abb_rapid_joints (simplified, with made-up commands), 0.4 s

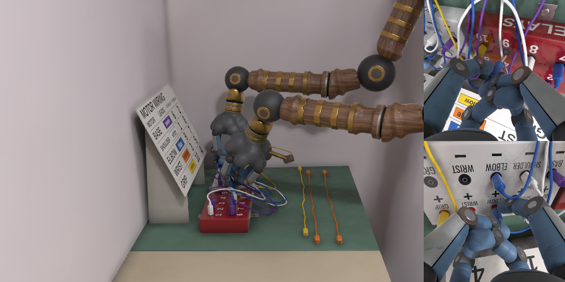R joints -11 19 20 77 6 -85 -54, 726 -226 66, 18 18 -97, 68 68 26, 0, tips 0 17 150, 19 0 179, 0 -25 111, -20 0 179. L joints -6 7 -13 89 17 -66 -28, 679 -27 88, 39 -40 -83, -58 59 -56, 0, tips 0 -17 150, 15 0 179, 0 25 111, -13 1 179. Torso joints 603. Base. Camera 522 1474 600, 14 -96 -25, -99 -12 -6
T_ROB_R: MoveAbsJ [-10.9,18.8,19.8,76.8,5.7,-85.4,-53.6], v10, fine, tool0;
T_ROB_R: g_MoveTo 0.0;
T_ROB_R: Set_thumb [0.0,17.1,149.9];
T_ROB_R: Set_index [19.3,0.5,178.8];
T_ROB_R: Set_middle [0.0,-24.9,110.7];
T_ROB_R: Set_ring [-19.6,0.3,179.0];
T_ROB_L: MoveAbsJ [-5.9,7.0,-13.4,89.3,17.0,-65.6,-28.4], v10, fine, tool0;
T_ROB_L: g_MoveTo 0.0;
T_ROB_L: Set_thumb [0.0,-17.4,149.7];
T_ROB_L: Set_index [15.3,-0.2,179.1];
T_ROB_L: Set_middle [0.0,25.1,110.7];
T_ROB_L: Set_ring [-12.9,0.7,179.0];
Set_torso [603.0];
Set_base [0.0,0.0,0.0];

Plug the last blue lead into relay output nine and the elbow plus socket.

T_ROB_R: MoveAbsJ [-10.8,18.8,19.8,75.7,5.7,-84.5,-53.8], v20, fine, tool0;
T_ROB_R: Set_thumb [0.0,9.2,159.8];
T_ROB_R: Set_index [19.7,0.6,178.9];
T_ROB_R: Set_middle [0.0,-25.6,113.5];
T_ROB_R: Set_ring [-19.6,0.4,178.9];
T_ROB_L: MoveAbsJ [-5.9,7.1,-13.4,89.2,17.0,-65.6,-28.4], v10, fine, tool0;
T_ROB_L: g_MoveTo 0.5;
T_ROB_L: Set_thumb [0.0,-20.7,145.7];
T_ROB_L: Set_index [11.9,-0.5,177.5];
T_ROB_L: Set_middle [0.0,25.7,112.9];
T_ROB_L: Set_ring [-8.3,0.7,176.5];
Set_base [0.1,0.0,0.0];
